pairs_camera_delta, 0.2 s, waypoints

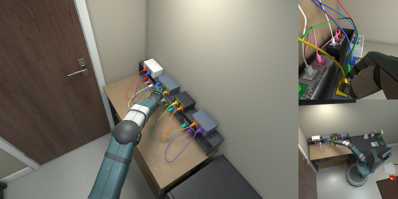R 103 -46 1111, 68 8 73, -41 -78 47, 0, tips 17 39 124, 16 60 125, 7 45 63. Base. Camera 977, 3 -65 -76

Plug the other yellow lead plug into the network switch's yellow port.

position x=+8 y=-1 z=+2 rotation rx=+0.1 ry=+0.4 rz=+0.3 thumb thumb_x=+0 thumb_y=+25 thumb_z=-11 index index_x=+5 index_y=-25 index_z=-11 middle middle_x=+0 middle_y=+0 middle_z=+0 | base forward=+0 left=+0 turn_left=+0.0
